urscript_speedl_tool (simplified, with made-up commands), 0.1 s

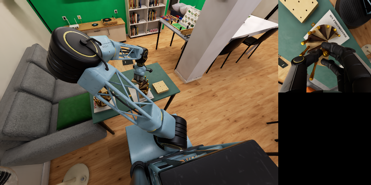R 11 661 595, 0 100 1, -39 1 -92, 20, tips 0 -19 176, 30 -2 169, 0 25 178, -30 -2 169. Base. Camera 1638, 0 83 56, 100 0 0

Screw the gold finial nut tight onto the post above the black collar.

speedl(in_tool([0.000, 0.000, 0.000, 0.00, 0.00, 0.00]), a=5)
rq_move(238)
set_thumb([0.000, -0.318, 0.098])
set_index([0.000, 0.000, 0.000])
set_middle([0.000, 0.209, 0.052])
set_ring([0.000, 0.000, 0.000])
set_base([0.000, 0.000, 0.00])
